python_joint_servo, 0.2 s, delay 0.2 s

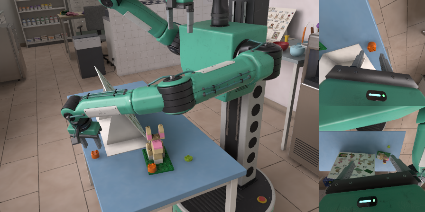R joints 129 17 -67 115 -41 100 -70, 260 -6 467, 0 0 -100, 0 100 0, 110. L joints 88 3 -103 57 115 -75 -85, 657 -80 60, -23 -24 -94, 72 -69 0, 48. Torso joints 508. Base. Camera 899 839 645, -47 -77 -43, -83 55 -6
right.servo_j([2.246, 0.293, -1.172, 2.003, -0.724, 1.753, -1.213])
right.gripper.move(0.110)
left.servo_j([1.545, 0.050, -1.798, 0.999, 2.010, -1.314, -1.477])
left.gripper.move(0.048)
torso.move(0.508)
base.move(0.000, 0.000, 0.000)

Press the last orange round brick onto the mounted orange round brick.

left.servo_j([1.545, 0.056, -1.798, 1.004, 2.009, -1.314, -1.477])
